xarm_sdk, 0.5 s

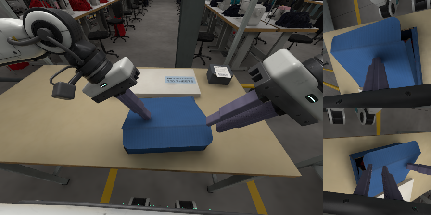R 311 -123 1020, 12 49 -86, 15 85 51, 25. L 364 63 974, 0 -50 -87, -1 87 -50, 0. Base. Head 3 49. Camera 148 4 1258, 66 3 -75, 5 -100 0
right.set_servo_cartesian([310.7, -123.5, 1020.1, 149.5, 1.5, 169.1])
right.set_gripper_position(168)
left.set_servo_cartesian([363.9, 62.8, 973.7, -150.0, -0.4, -179.4])
left.set_gripper_position(0)
base.move(0.0, 0.0, 0.0)
head.move(2.9, 48.7)

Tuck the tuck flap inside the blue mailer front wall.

right.set_servo_cartesian([280.0, -86.1, 1012.8, 159.6, 2.7, 176.9])
right.set_gripper_position(0)
left.set_servo_cartesian([363.7, 62.8, 972.7, -150.0, -0.4, -179.4])
left.set_gripper_position(1)
base.move(-0.1, 0.0, 0.0)
head.move(3.0, 48.7)
